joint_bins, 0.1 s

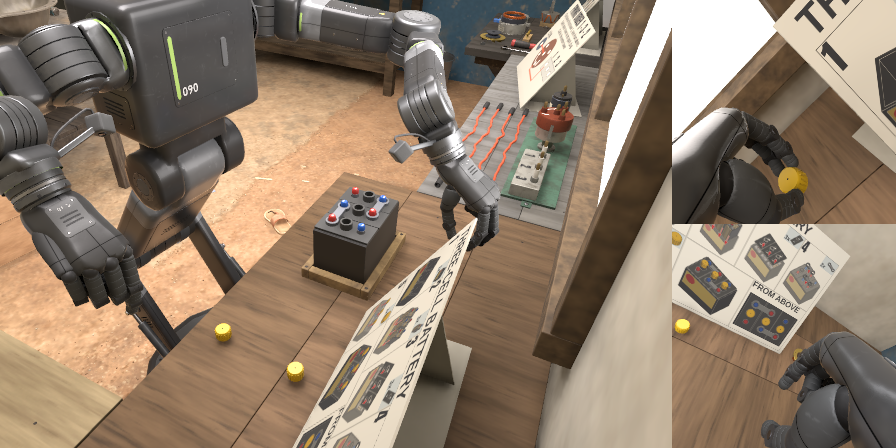R joints 128 106 -115 135 -108 73 -148, 325 -394 237, 0 0 -100, 100 0 0, 20, tips 15 22 124, 15 72 126, 6 44 74, -10 41 66, -21 39 59. L joints 84 24 -89 85 50 -70 66, 588 61 161, 1 0 -100, -100 4 -1, 19, tips 15 -29 124, 24 -63 125, 7 -63 125, -10 -43 56, -22 -42 51. Torso joints 344. Base. Camera 780 -587 671, -46 65 -61, 81 58 2

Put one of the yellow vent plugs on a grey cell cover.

128 128 128 128 128 128 128 54 128 128 128 128 128 128 128 128 128 128 128 128 128 128 128 129 130 129 147 125 109 151 9 128 128 128 128 128 128 128 128 128 128 128 128 128 128 128 128 128 128 128
